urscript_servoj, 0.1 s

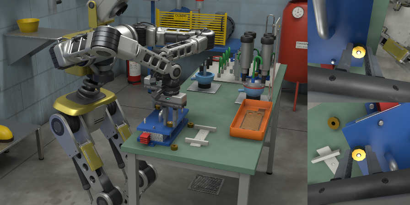R joints 112 14 -124 100 -70 60 155, 411 -38 61, 0 0 -100, -99 -15 0, 27. L joints 88 32 -97 134 83 -85 -158, 269 77 61, 0 0 -100, -99 -16 0, 24. Torso joints 328. Base. Camera 1244 -1231 708, -57 74 -36, 80 61 0
servoj([1.9610, 0.2397, -2.1644, 1.7441, -1.2288, 1.0468, 2.7109]) # right
rq_move(194) # right
servoj([1.5399, 0.5499, -1.6936, 2.3398, 1.4551, -1.4888, -2.7561]) # left
rq_move(200) # left
set_torso([0.328])
set_base([0.000, 0.000, 0.0000])

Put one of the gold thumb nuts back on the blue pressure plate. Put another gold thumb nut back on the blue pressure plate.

servoj([1.9293, 0.2600, -2.1234, 1.7425, -1.2658, 1.0872, 2.2278]) # right
rq_move(165) # right
servoj([1.5249, 0.5520, -1.6778, 2.3409, 1.4509, -1.5033, -2.2616]) # left
rq_move(165) # left
set_base([0.000, 0.000, -0.0003])
